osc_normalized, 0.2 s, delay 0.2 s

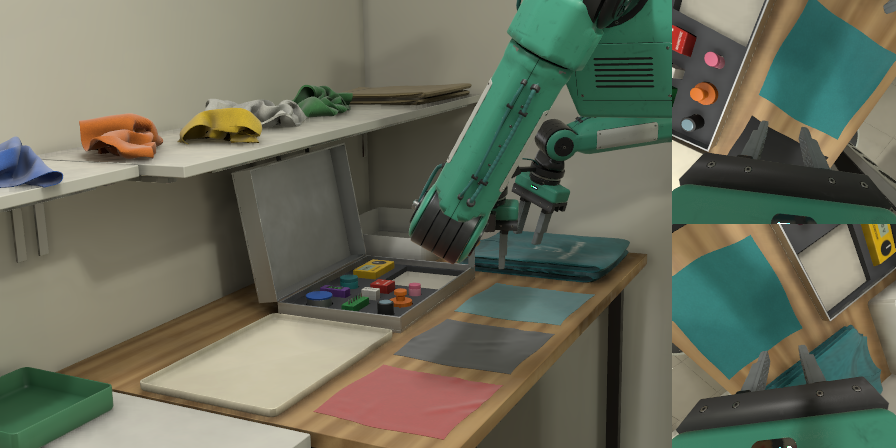R 352 -346 126, 29 -4 -95, 88 -38 29, 43. L 365 -143 115, 9 -13 -99, -95 -31 -4, 46. Base. Camera -279 1518 585, 50 -84 -21, -87 -50 -4

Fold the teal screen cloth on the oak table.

[-0.052, -0.006, -0.105, 0.032, 0.133, 0.170, 0.28, -0.062, -0.077, -0.106, 0.037, 0.020, -0.167, 0.22, 0.000, 0.000, 0.000]
